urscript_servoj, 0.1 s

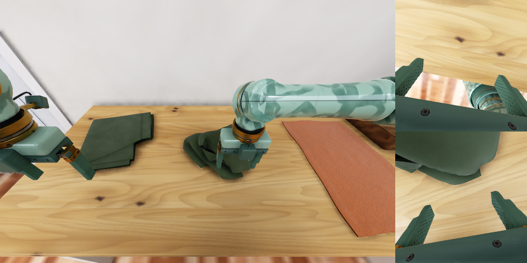R joints 114 34 -98 117 127 -101 113, 453 -112 886, -1 1 -100, 0 -100 -1, 88. L joints 3 127 17 135 141 -80 71, 378 302 958, 0 0 -100, 0 -100 0, 110. Torso joints 202. Base. Head 0 43. Camera 211 1 1240, 73 0 -68, 0 -100 0
servoj([1.9935, 0.5999, -1.7082, 2.0344, 2.2247, -1.7593, 1.9671]) # right
rq_move(50) # right
servoj([0.0538, 2.2087, 0.3032, 2.3490, 2.4692, -1.3962, 1.2417]) # left
rq_move(0) # left
set_torso([0.202])
set_base([0.000, 0.000, 0.0000])
set_head([0.0010, 0.7495])

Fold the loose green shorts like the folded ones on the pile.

servoj([1.9209, 0.6428, -1.6944, 1.9627, 2.1666, -1.7715, 1.7859]) # right
servoj([0.0556, 2.2074, 0.3018, 2.3494, 2.4692, -1.3972, 1.2415]) # left
set_base([0.000, 0.000, 0.0001])
